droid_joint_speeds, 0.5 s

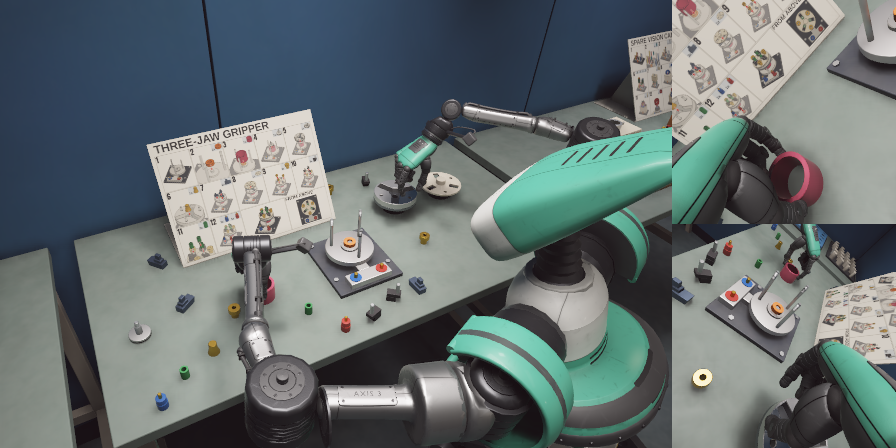R joints -38 110 57 97 130 -67 -49, 519 -280 113, -1 0 -100, 38 92 0, 21, tips 15 22 124, 15 71 125, 6 43 74, -10 40 66, -21 39 59. L joints 111 51 -99 93 92 -51 5, 619 163 40, 0 0 -100, -80 60 0, 34, tips 15 -13 124, 15 -79 125, 6 -45 63, -10 -43 56, -22 -42 51. Torso joints 164. Base. Camera -3 677 840, 49 -61 -62, -77 -64 2

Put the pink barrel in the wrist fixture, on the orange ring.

[0.00, 0.00, 0.00, 0.00, 0.00, 0.00, 0.00, 0.78, 0.000, 0.000, 0.000, 0.000, 0.000, 0.000, 0.000, 0.000, 0.000, 0.000, 0.000, 0.000, 0.000, 0.000, 0.000, 0.12, -0.21, 0.20, -0.16, 0.45, -0.30, -0.57, 0.80, 0.000, 0.000, 0.000, 0.000, 0.000, 0.000, 0.000, 0.000, 0.000, 0.000, 0.000, 0.000, 0.000, 0.000, 0.000, 0.000, 0.000, 0.000, 0.000]
